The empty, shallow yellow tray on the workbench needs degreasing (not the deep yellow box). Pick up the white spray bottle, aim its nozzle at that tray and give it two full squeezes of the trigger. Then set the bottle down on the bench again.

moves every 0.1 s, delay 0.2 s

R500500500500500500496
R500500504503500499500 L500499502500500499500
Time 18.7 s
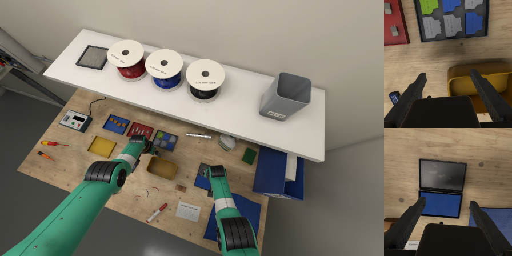C569 R523719262500600500595500468080e526614220 L441719296500600500595500467080e438610257

R500500509507500498500 L500498505501499498500
R500499515512500496500 L500498512505499496500e494514484
R500497518516501495500 L501498517511499494500e492526468
R500492519519501495500 L501497519516500493500e492535453
R500487516521501495500 L502494516520501494500
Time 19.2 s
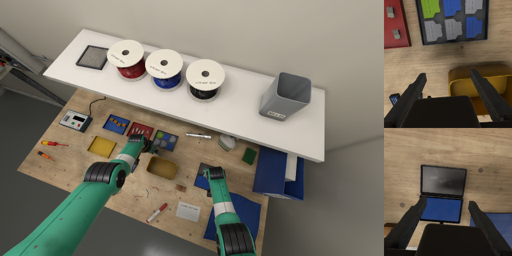C569 R524719266503600508595500468076e526617216 L441718298503600503595498468080e437611256

R500480513523501495500 L503488512523502495500
R500474507524501496500 L504481505524502496500
R500469502524501498500 L507472501525502496500
R500464497524501500500 L510464499525501496500
R500462494524501501500 L516459500525501495500
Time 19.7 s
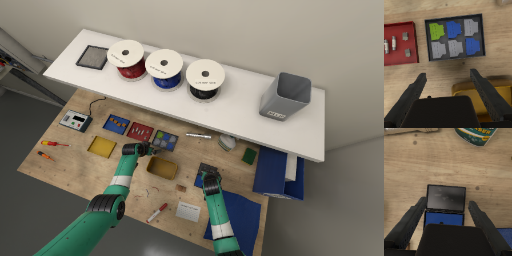C569 R523712271510592537594504466076e525626197 L442714303511595531594500466080e435625234

R500461492524500502500 L523457503524500493500
R500462493525500503500 L529457508524500492500
R500464494525500504500 L534457511524499491500
R501466494524499504500 L536458513524499492500
R502467492524498504500 L536459512524499492500
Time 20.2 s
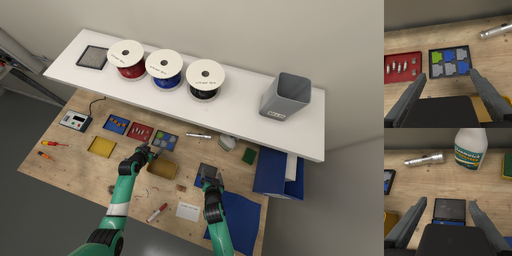C569 R524697269509575566594517469076e529630173 L450698304518578560594504466080e435630210

R504467491524497504500 L535459510524500492500
R505466489524497504500 L534459508524501492500
R505466488523496505500 L534460507524502491500
R506464488523495505500 L534461508523503491500
R507463487523494506500 L534462507522505490500
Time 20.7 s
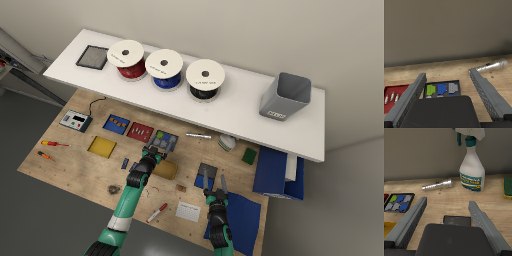C569 R525684266504552585593529478076e532629157 L463682308524554580595504469080e434630202

R508463487521493506500 L532464506521506491500
R508463487520492506500 L530465505520508490500
R509461486519491507500 L529465505519510490500
R510460485518489507500 L529465504517512490500
R509462485516489507500 L527468502514513492500
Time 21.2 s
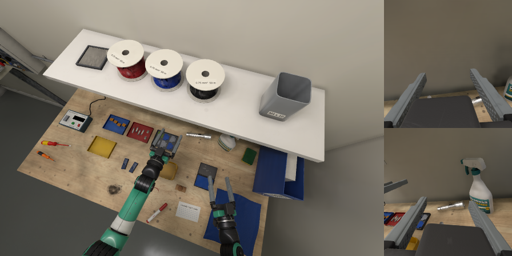C569 R527668260492521598591541499076e527626146 L477666311536521591593502463080e433630201

R508468487513490505500 L523474501511512493500
R505479491509493503500 L515484501507508496500
hold
hold
hold
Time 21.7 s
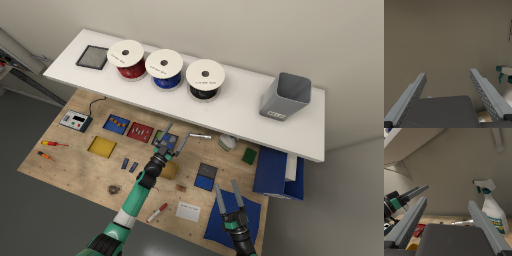C569 R531655254478501598586547519076e513625151 L486654312551501586586500449080e435630205

hold
B500500499
B500497490
B500491474
B500484455
B501478440
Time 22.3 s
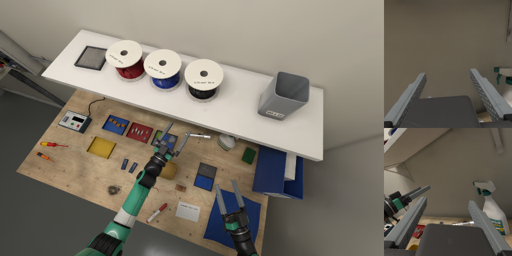C569 R531654254477500597586547520076e512626152 L486654312551500586586500449080e435630206

B501475432
B501475431
B501478437
B501482449
B501488466
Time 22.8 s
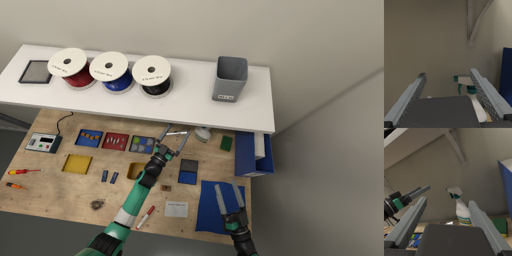C569 R531654254477500597586547520076e512626153 L486654312551500586586500449080e434630205

hold
hold
hold
hold
hold
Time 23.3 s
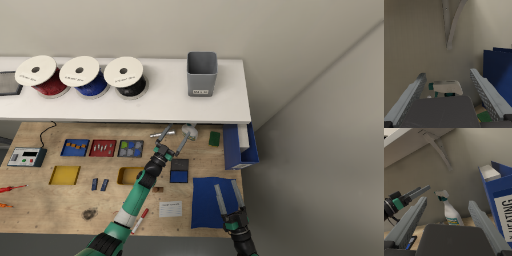C569 R531654254477500597586547520076e512626152 L486654312551500586586500449080e435630206

hold
R500504500e500504500 L500504500e500504500
R500511500e500511500 L500510500e500511500
R500519500e500519500 L500519500e500519500
R500526500e501525501 L500527500e500525501
R500533500e502528502 L500533500e501527503
R500533500e502528502 L500533500e501527502
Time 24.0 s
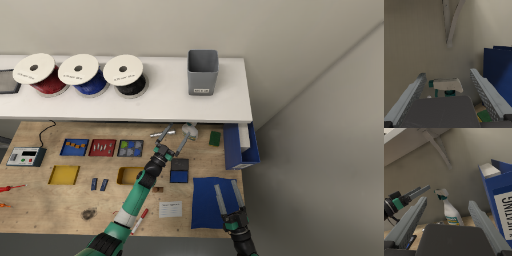C569 R531655254477500597586547520076e512626152 L486654312551500586586500449080e435630206

R500530500e501528501 L500530500e501527501
R500527500e500527500 L500527500e500527500
R500526500e500527500 L500527500e500527500
R500527500e500527500 L500527500e500527500
R500526500e500527500 L500526500e500527500
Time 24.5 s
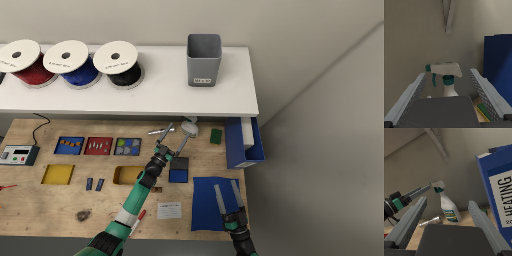C569 R531656254477500597586547520076e513626153 L486656312551500586586500449080e435630207

R500527500e500527500 L500526500e500527500
R500526500e500527500 L500526500e500527500
R500526500e500527500 L500527500e500527500
R500525500e500527500 L500526500e500527499
R500523500e499526498 L500523500e499527498
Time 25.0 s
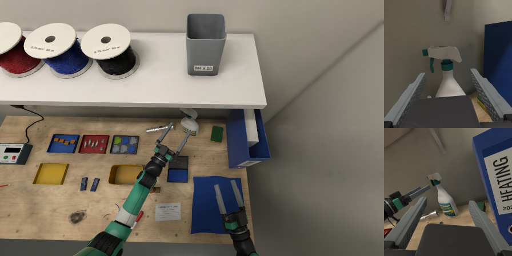C569 R531656254477500597586547520076e513626153 L486656312551500586586500449080e435630207

R500517500e498522498 L500516500e499523497
hold
R500503500
hold
L500501500
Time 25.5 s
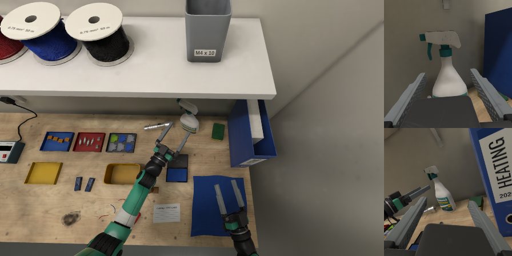C569 R531654254477500597586547520076e512626152 L486654312551500586586500449080e435630206

hold
hold
L506501511500499500466
L513501524
L521500538500498500500
L524500544
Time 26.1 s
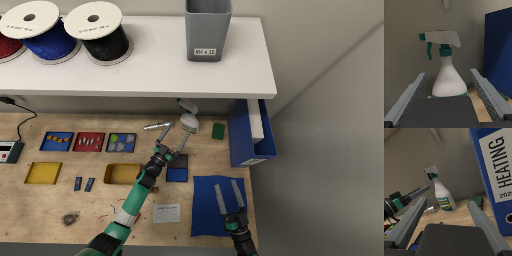C569 R531654254477500597586547520076e512626152 L486654312551500586586500449079e435630206

L524500543
L521500538
L517500530
L512501522
L507501513
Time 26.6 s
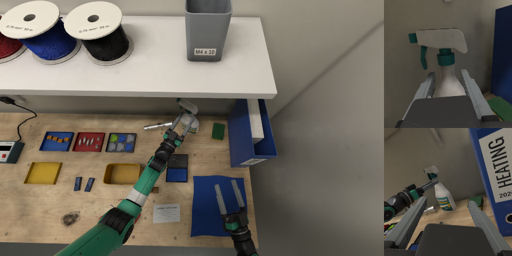C569 R531654254478500597586547520076e512626152 L495654329549500587587500451046e443627224

hold
hold
L500501500500500500460
L500500500500500500460
L500500500500500500460
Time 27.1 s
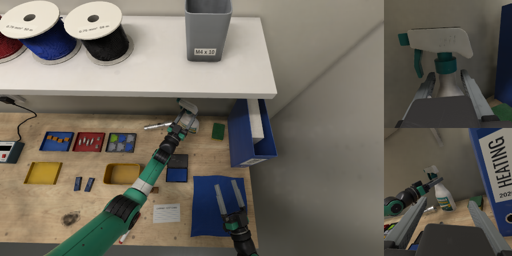C569 R531654254477500597586547520076e512626152 L498654334549500587587500451046e446625232

L500500500500500500461
hold
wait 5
L501493497500501500500
L501487495500502500500
L500481489500504500500
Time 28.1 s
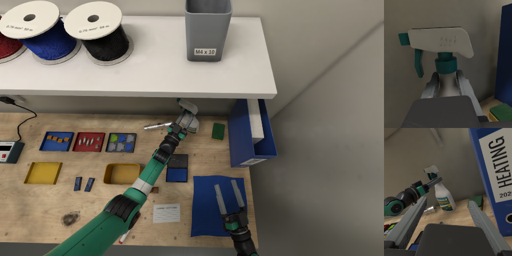C569 R531654254477500597586547520076e512626152 L498654334549500587587500451030e446625232

L499477486501506499500
L498477479501509499500
L497479471501512499500
L496478461501514500500
L494478453501516500500
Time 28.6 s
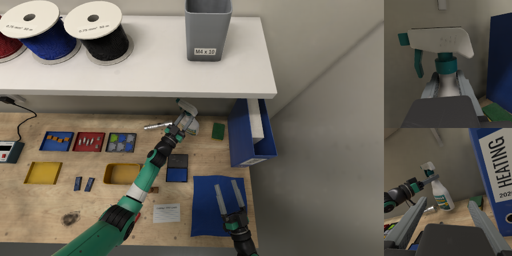C569 R531654254477500597586547520076e512626152 L498648328556501583583500444030e443627225

L492475448501517500500
L492473446500517500500
L492471447500516500500
L492471447501516499500
L492472449501516499500
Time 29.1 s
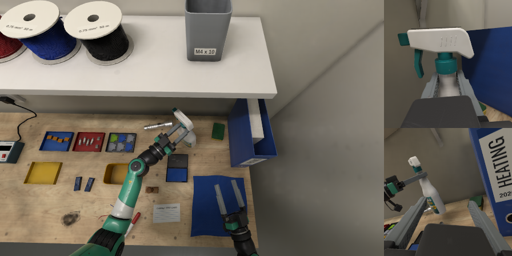C569 R531654254477500597586547520076e512626152 L495639309573501568568500427030e436630210

L492474452501515499500
L494478460501512499500
L496482469501509499500
L498487481
L499492491501503499500
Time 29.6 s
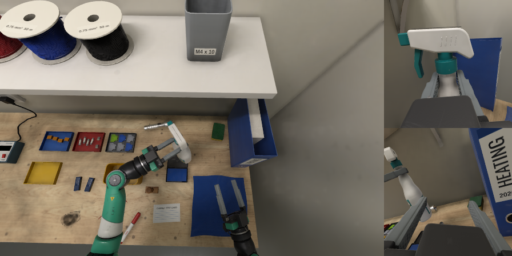C569 R531654254477500597586547520076e512626152 L492630289585502552552500415030e434630197

hold
L500498500501501499500
hold
hold
hold
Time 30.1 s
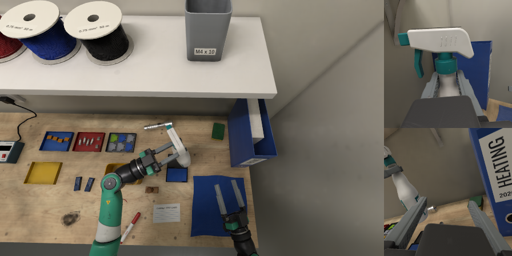C569 R531654254477500597586547520076e512626152 L492628285587501549549500413030e435630195

B499501500
B498505501
B495511503
B492518505
B488525507
B486531508
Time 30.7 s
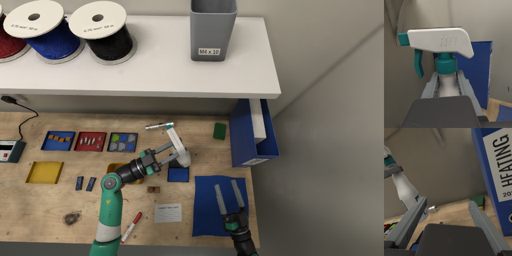C569 R531654254477500597586546520076e513626152 L492628285587500549549500413030e436630195

B483536510
B481541511
B478546512
B476551513
B474555515
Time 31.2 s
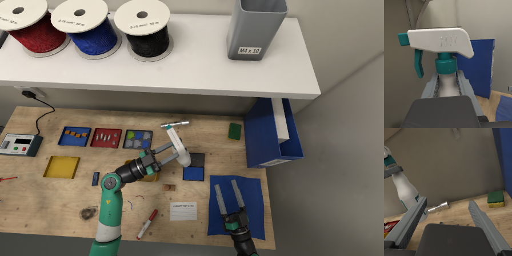C569 R531654254477500597586546520076e514626152 L492628285587500549549500413030e437630195

B472559516
B470563517
B469566518
B468568519
B467570519
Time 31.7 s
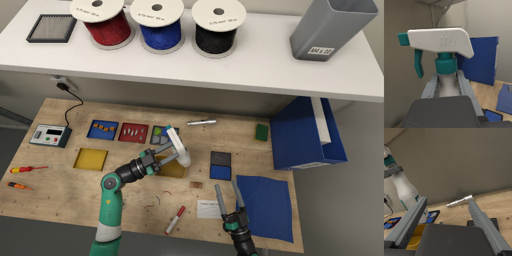C569 R531654254477500597586547520076e516626152 L492628285587501549549500413030e438630196

B466571519
B465572519
B465572519
B465572519
B466572519
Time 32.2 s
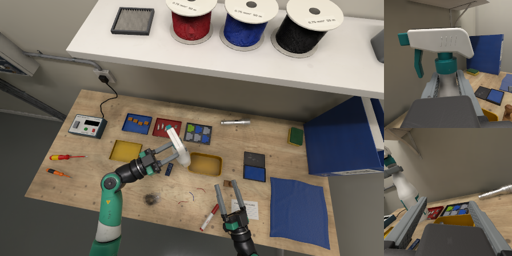C569 R531654254477500597586547520076e516626152 L492628285587501549549500413030e439630196

B467570519
B468568519
B469565518
B470562517
B472559515
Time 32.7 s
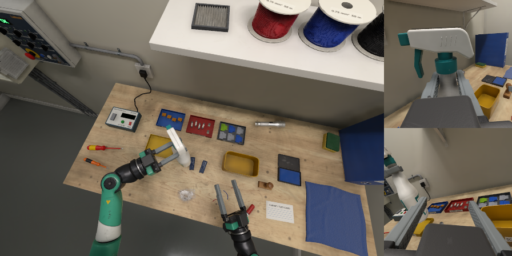C569 R531654254477500597586547520076e512626152 L491628285587501549549500413030e435630195

B474555514
B476551513
B478546513
B481540511
B484535510
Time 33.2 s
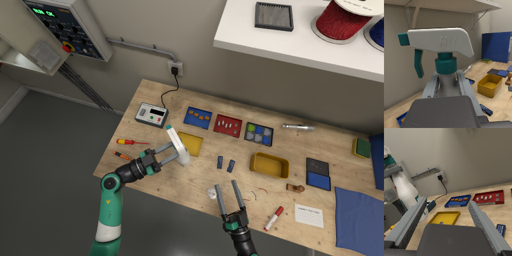C569 R531654254477500597586547520076e512626152 L491628285587501549549500413030e435630195

B487529508
B489524506
B492517504
B495511503
hold
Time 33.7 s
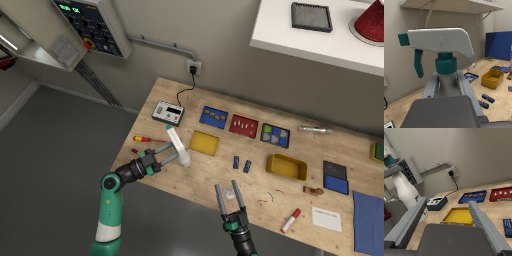C569 R531654254478500597586547520076e512626152 L491628285587501549549500413030e435630195

hold
hold
hold
hold
R499500501500497501500 L503501495497504498500
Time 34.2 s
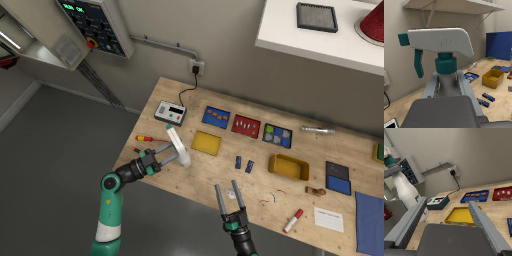C569 R531654254477500597586547520076e512625152 L492628285587501549549500413030e435630195

R497500501499493503500 L506504489494508497500
R495501501499488504500 L510508483490513495500
R493502501498485505500 L512510479488515494500
R492503501498482506500 L512512477486517494500
R491502501497481506500 L512513476485517495500
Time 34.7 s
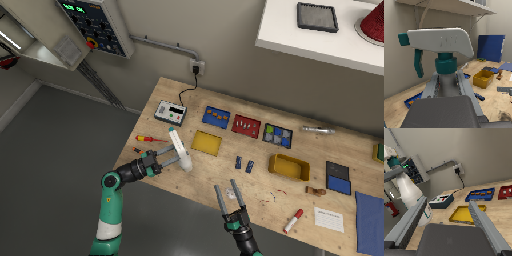C569 R530654254470500595583549527076e513626155 L494630282591501540540492409030e435630196

R490502501496480507500 L511514477485517496500
R489502501495479507500 L511515477484516496500
R488503500495478507500 L511516476484516497500
R487503500495478506500 L511517476483516497500
R487503500494478506500 L510518477483516499500
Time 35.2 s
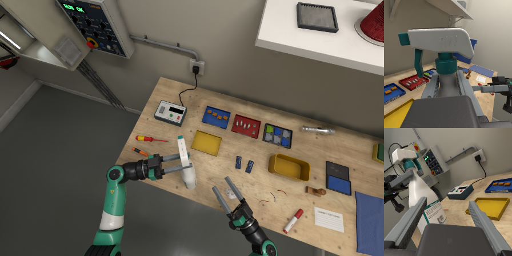C569 R526656254445500583568558545076e520629164 L498636272598501517517469406030e435630201

R487502501494478506500 L509518477482516499500
R487502501494478505500 L509519477482515500500
R486502500494478505500 L509520477481515501500
R486502500493479504500 L508522477481514502500
R487502500493480504500 L507523477481514503500
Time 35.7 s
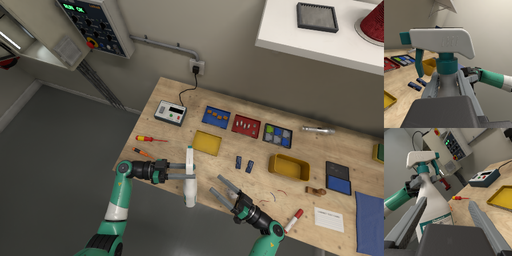C569 R520657255422500562546567558076e532630175 L502644262600500495496448415030e435630207

R488501500494482503500 L507524477481514503500
R489501500495483502500 L506524478481513504500
R490501500495486501500 L505522480482512504500
R492500501496489501500 L504518484485510504500
R495500500 L503511490490506503500
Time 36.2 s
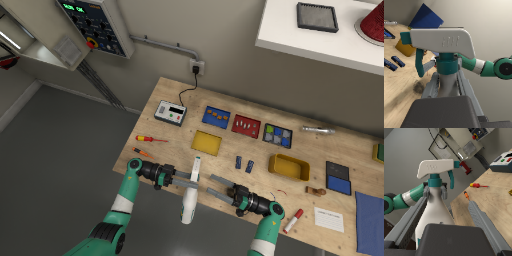C569 R515657254408500539526574561076e541628188 L505654252597500475483427433030e436630214

hold
R499500500500499500500
hold
L500499500
hold
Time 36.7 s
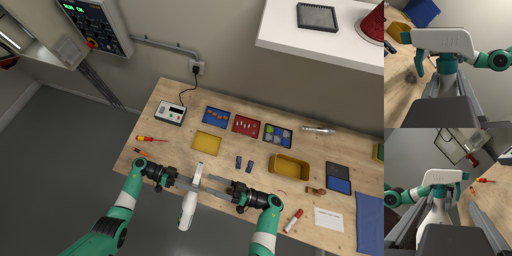C569 R513657254405500532521576561076e544626193 L506658249595501468481421442030e437629218

R495500502
R487500505501499502500
R477500508501498502500
R470499510
R470499509
R475499507
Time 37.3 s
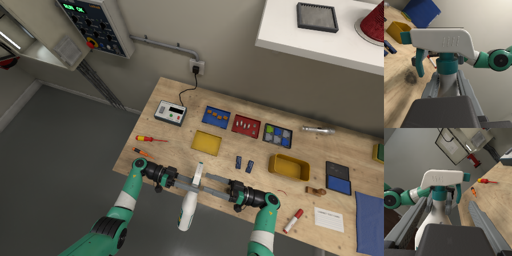C569 R510657256405499531519576562076e543626194 L506658249595501468481421442030e437629217

R484498504500500500478
R491496500
R496495497
hold
hold
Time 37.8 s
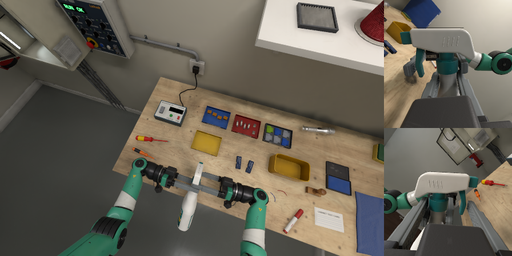C569 R500657258405498530518576562064e539627194 L506658249595501468481421442030e437629217

hold
R500499500500500500490
R500499500500500500490
R500500501501500500490
hold
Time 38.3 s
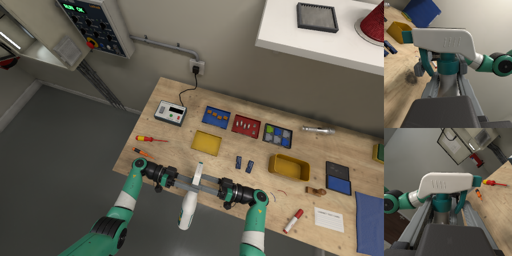C569 R500656257405498530518576562053e538627192 L506658249595501469481421442030e437629218

hold
hold
R501502503500501500518
R501504504
hold
R501504504
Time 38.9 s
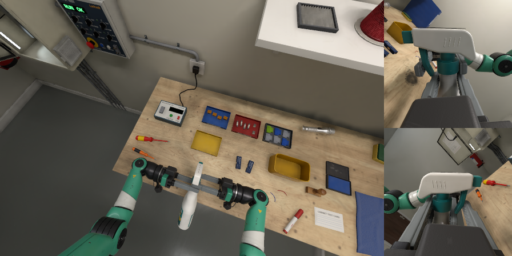C569 R500656257405498530518576562053e539627192 L506658249595501469481421441030e437629217

R501503503
hold
hold
hold
hold
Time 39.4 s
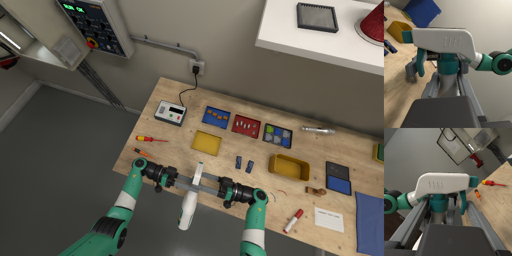C569 R500657258405498530518576562071e539627194 L506658249595501469481421442030e437629217

hold
R500498498500500500483
R499496497500500500472
hold
hold
hold
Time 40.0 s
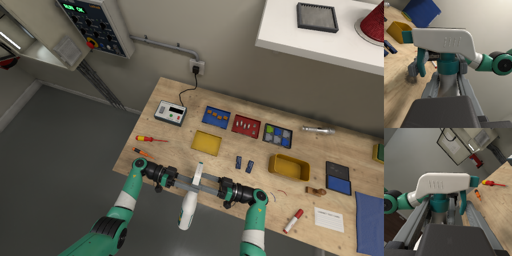C569 R500656258405498530518576562056e539627193 L506658249595501469482421441030e437629218

hold
hold
R501502502501500500510
R501504504501500500521
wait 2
R500501501
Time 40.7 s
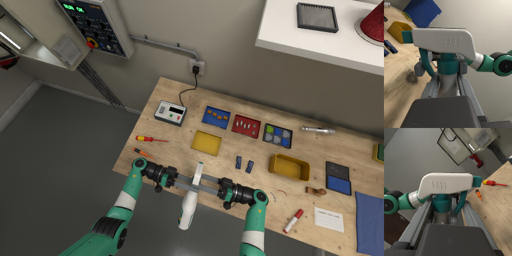C569 R500656258405498531518576562061e539627193 L506658249595501468481421442030e437629217

R502500500
R511501497
R521501494
R531501491
R536500489500501499500 L500498501499500500500
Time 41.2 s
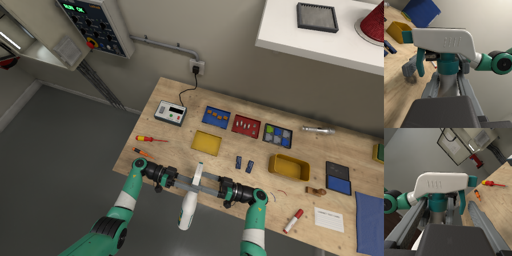C569 R501657258405498530518576563074e540627194 L506658249595501468481421442030e437629218

R537497490501507498500 L501494503503500499500
R536493492502514497500 L502490506509500497500
R535490494504519497500 L504486510515500495500
R533488494504521497500 L505484513518500493500
R532488495505520497500 L506484516520500492500
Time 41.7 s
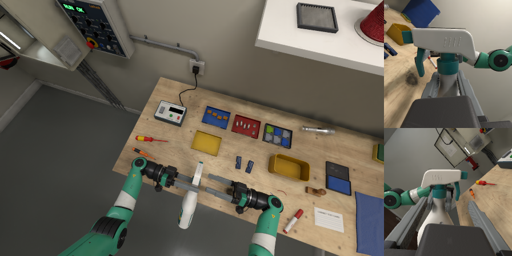C569 R515656254407499536523575562074e543627191 L506657250595501468480424438030e437629218

R528489495504518497500 L506485517520500492500
R519493497503512498500 L506487517521500493500
L506489517522500493500
L506491518522500493500
L506493518522500492500
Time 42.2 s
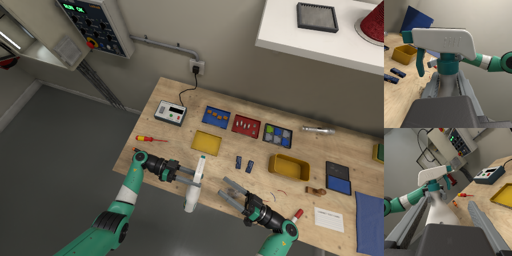C569 R527652252420501560543570557074e536630178 L508651256595500468473448419030e438628222

R500500500 L507496518522501492500
L506501517522501493500
L505508515518500494500
L504515512514500496500
L502516507
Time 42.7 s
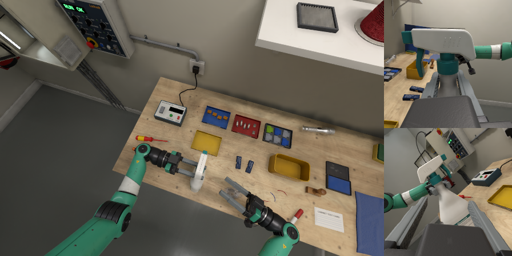C569 R528652252421500561544570557074e536630178 L511649263595500468469481407030e440626229

L501513503
L500507501501500500500
hold
hold
hold
